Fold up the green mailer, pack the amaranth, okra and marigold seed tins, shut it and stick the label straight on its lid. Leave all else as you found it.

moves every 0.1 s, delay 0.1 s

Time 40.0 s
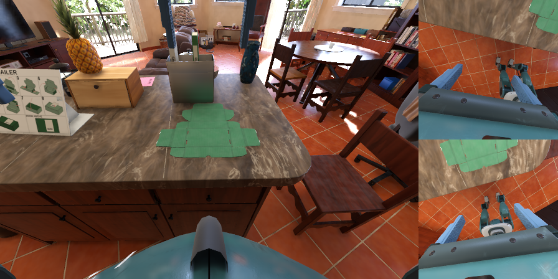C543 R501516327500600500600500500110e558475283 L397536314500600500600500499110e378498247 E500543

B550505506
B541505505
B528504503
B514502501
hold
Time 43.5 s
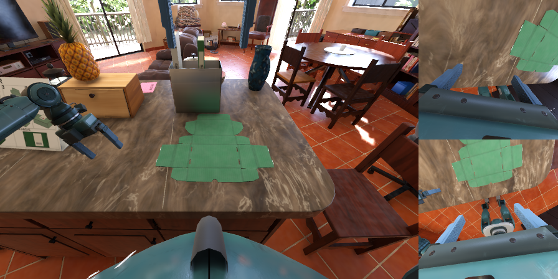C543 R501516327500600500600500500110e558475280 L418601344536593494593464504110e379557274 E500543

L532504523501503512500e523490533
L527500521502503512500e522487529
L522498519503502511500e520485525
L517496517503501511500e518484520
L514495514503501510500e516486516
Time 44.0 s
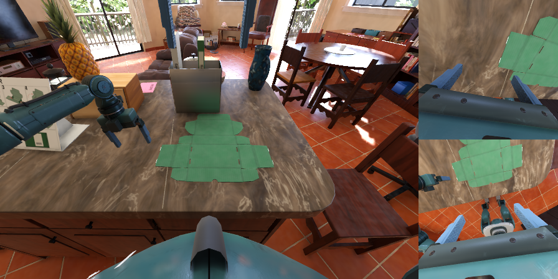C543 R501516327500600500600500500110e558475280 L436603357512599495599488499110e394549294 E500543

L511494512503501508500e514489513
L507495510503500507500e512491511
L503497507502499505500e508494507
L501498504501499503500e504496503
hold
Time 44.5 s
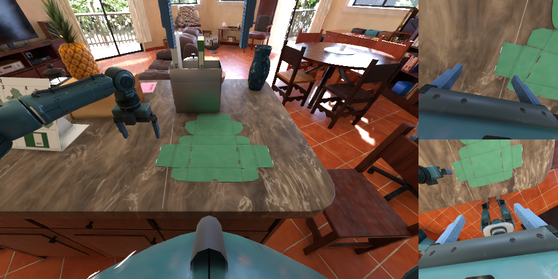C543 R501516327500600500600500500110e558475280 L440600362498600500600502498110e399544299 E500543

hold
hold
hold
R512517506500500500460 L500503500500500500460
R525534512500500500460 L500505500500500500460
R530541515500500500460 L501506500500500500460
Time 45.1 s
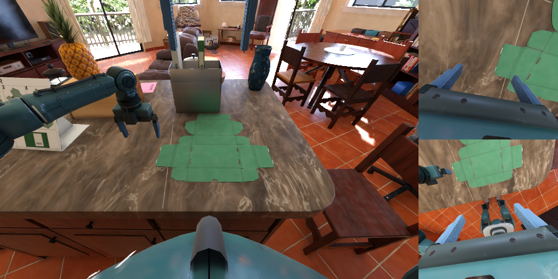C543 R503519328500600500600500500108e561476281 L440600363498600500600502499107e400545299 E500543

R529540514500500500460e524509507 L501506500500500500460
R528539513500500499460e521509506 L500505500500500500460
R528539513500501499460e520511507 L500505500500500500460
R529540514500501500460e524517512 L500506500500500500460
R529539514500500500460e526521514 L500506500500500500460
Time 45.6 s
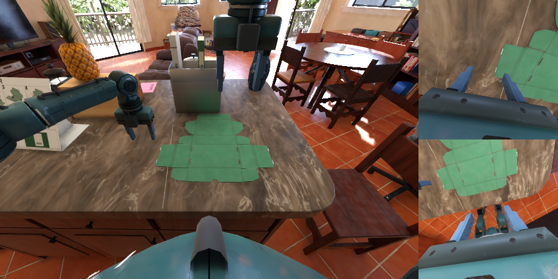C543 R521544336501600500600499500059e577483286 L440604362498600500600502499057e400546299 E500543

R529539514500500500466e526525514 L500505500500500500467
R529539513e525526513 L500506500
R529540513500500499500e521525511 L500506500
R528540514e521528511 L500505500
R528539514e520529510 L500505500
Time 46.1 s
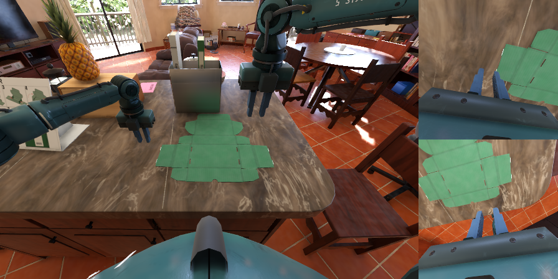C543 R537566344501600500600499500020e590498293 L440607362498600500600502499020e400547299 E500543

R529539513e520531508 L500506501
R529539513e517529506 L500506500
R528539514e513526505 L500505500
R528539514e513529505 L500505500
R528539513500500499500e512529504 L500506500
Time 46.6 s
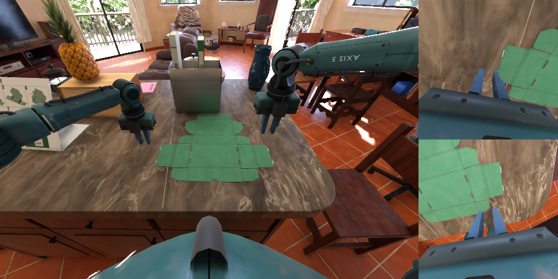C543 R552586351501600500600499499020e598511296 L440609363498600500600502499020e400548299 E500543

R529539514 L500506500
R529539514 L500506500
R528540514e506529502 L500506500
R526537512e504529503 L500505500
R516522507e502516501
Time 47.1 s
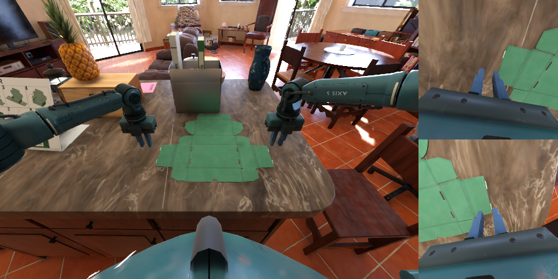C543 R568608359502600500600498499020e603527299 L441613363498600500600502499020e400550299 E500543

R505506503
L500500499
hold
hold
hold
R503512500500501500500 L502514501
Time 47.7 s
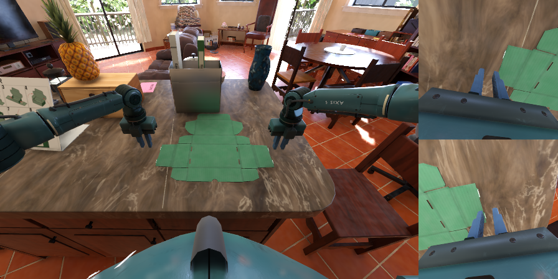C543 R572613361502600500600498499020e603531299 L441613362498600500600502499020e400550299 E500543

R505525500 L505527501
R505527500 L506530502
R504522500 L505525502
R502516499 L503518500501500500500
R501511500 L501512500
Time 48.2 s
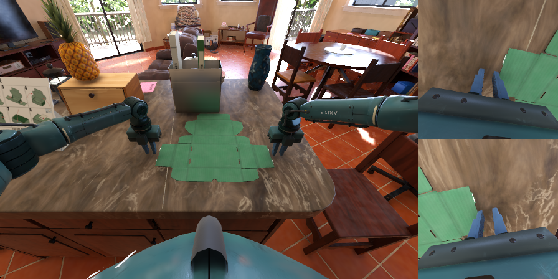C543 R574625361502600499600498498020e602538300 L443626363498600500600502499020e404557300 E500543

R500506500 L500506500e501499501
hold
hold
hold
R498501500 L502501500
R496500500 L504500501
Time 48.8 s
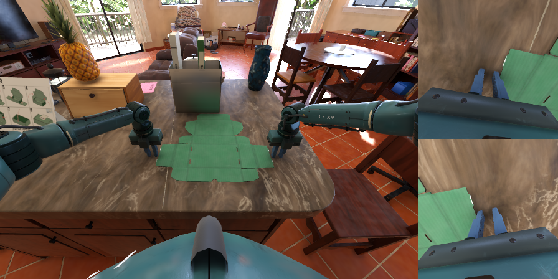C543 R574627361502600500600498498020e602538300 L443628363498600500600502499019e404556300 E500543

R495499500 L505499501
R496499501 L504499500
R497498501 L504499500
R497498500 L503498500
R496497500 L503497500
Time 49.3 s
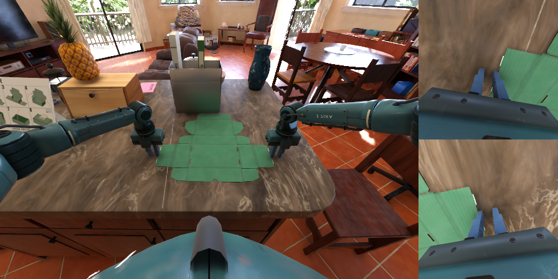C543 R572626361502600500600498498020e601538301 L445628363498600500600502499019e405556301 E500543

R496496500 L503495500
R495493500 L504493500
R495491500 L506490500
R494489500 L507488500
R492488500500500500500 L508488500500500500500
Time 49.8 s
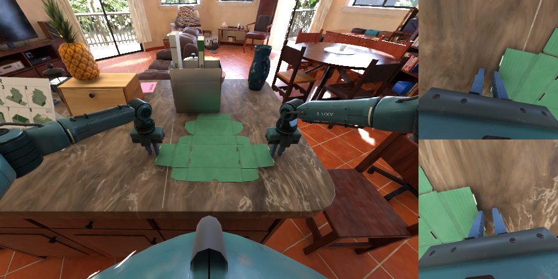C543 R572623361503600500600497498019e601536300 L445624363497600500600503499018e405555301 E500543

R491487500500500498500 L510488500500500502500
R489488500500499495500 L511488500500501504500
R489489500500499494500 L511489500500501505500
R490490500500500495500 L511491500500500505500
R492494500500500498500 L509494500500500503500
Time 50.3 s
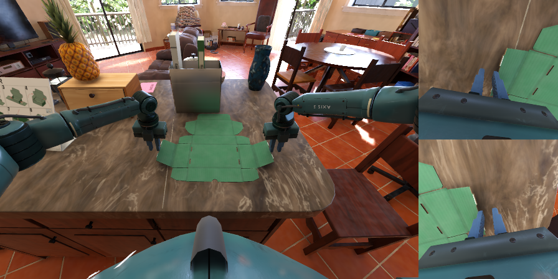C543 R569616361512599500599488498019e597531303 L448618363488599501599512499018e409551304 E500543

R495500500 L505500499
R499506497500499504500 L500506497499501496500
R501509494500499506500 L496510493499501494500
R498507488 L496508486500500495500
R493503483500500503500 L498503481
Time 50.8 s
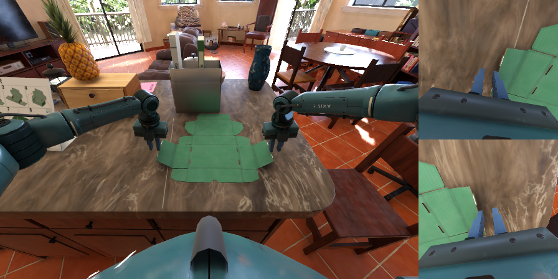C543 R569617360510599500599490498019e599532301 L448618362490599500599510499019e406552302 E500543

R491501478e510494493 L498501477
R490502475e509493493 L497502474499500499500
R490502474499499501500e511499492 L497502472
R490502475e511503492 L497502472
R491501477e509502493 L498502476
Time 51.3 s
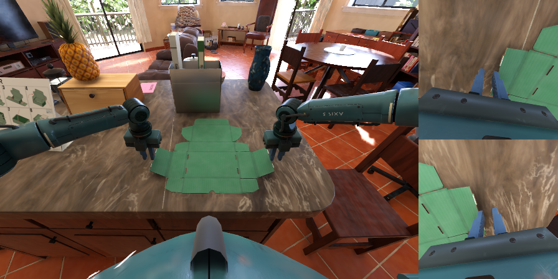C543 R566617349509600500600491499019e605530297 L444619350491600501600509500018e396552296 E500543

R491501480e508501494 L499502479e489496491
R492501486 L500502484e492496493
R495503491 L501503490499500498500
R500509495500499504500 L498509495499500496500
R504514497500499507500 L495514498499500493500
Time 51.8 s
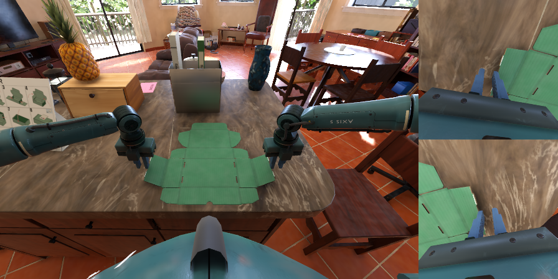C543 R564617340509600500600491499019e609530294 L442619341491600501600509500018e390551290 E500543

R507514498499500506500 L493513498
R507510499 L492510499
R506505500 L494505500
hold
hold
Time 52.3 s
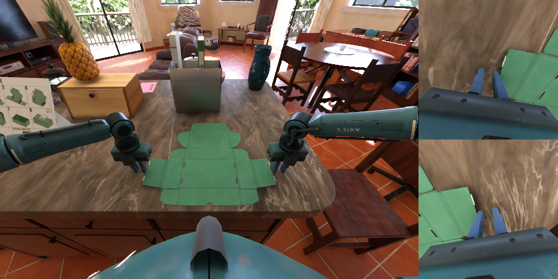C543 R568623339502600500600498499020e613533291 L438624340497600500600503500020e387553287 E500543

hold
R505488514500500500530 L494488514500500500530
R508477529 L491477529
R494482535 L506482535
R477494535 L523494535
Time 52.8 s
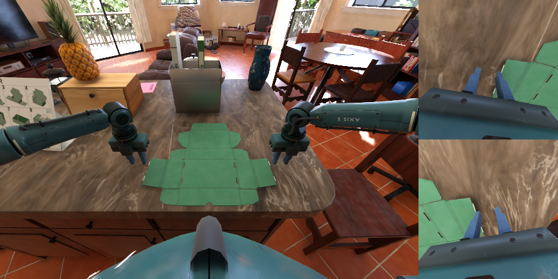C543 R568616350502600500600498499040e609532295 L437618350498600500600502500043e392551292 E500543

R469502534 L531501535
R468506532 L531506532501500500500
R477518520 L523518521
R486528508e480515510 L513528509e518510508
R494526502 L506525503
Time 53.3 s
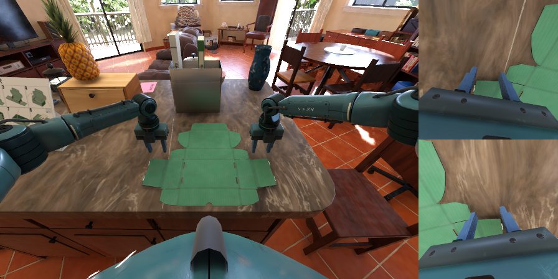C543 R554624362502600499600498499050e592539306 L451625363498600500600502500050e409556303 E500543

R499516501 L502516500
R501507500 L500508499
hold
R501505500500500499500
hold
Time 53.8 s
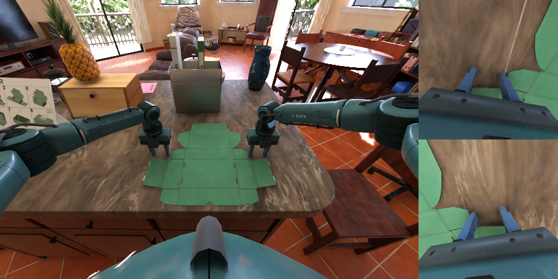C543 R554627363501600500600499499050e591541307 L452628364498600501600502500049e409557303 E500543

hold
R499502501 L502502500
R497500502 L505500500
R496499502 L506499500
R497498501 L505499500
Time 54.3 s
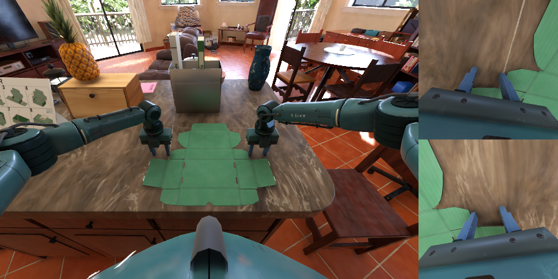C543 R553627363502600500600498499050e590541306 L453628363498600500600502500050e410557303 E500543

R498498500 L503498500
R497498500 L503498500
R497497500 L503497500
R497496500 L503496500
R496493500 L503493500
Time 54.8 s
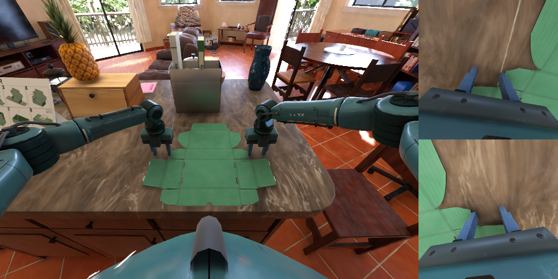C543 R553626363503600500600497499050e590540307 L454627363497600500600503500049e411557304 E500543

R496490500 L504490500
R494488500 L506488500
R493487500 L507487499
R491486499 L509487499
R489487499 L510488500
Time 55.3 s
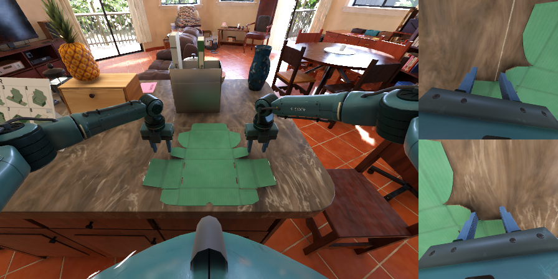C543 R551619363503600500600497499050e590537307 L455621364497600500600503500049e411554304 E500543

R488489499 L512489500
R489492500 L511492500
R496501500 L504500500
R504509500 L497508500
R508512499 L493512500
